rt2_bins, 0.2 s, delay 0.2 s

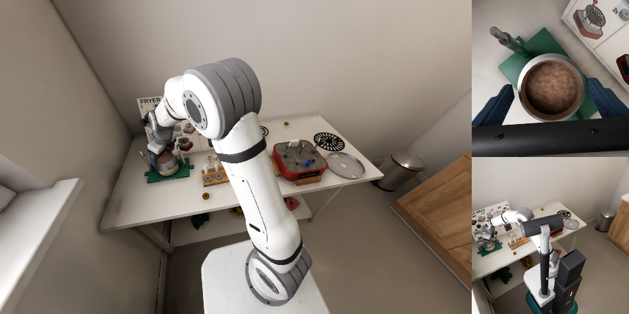R 558 328 107, 23 30 -93, 79 -61 0, 94. Base. Head -14 46. Camera 3 131 608, 67 -17 -72, -24 -97 0

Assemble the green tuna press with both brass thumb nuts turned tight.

0 101 100 129 128 129 86 129 128 128 128 128 128
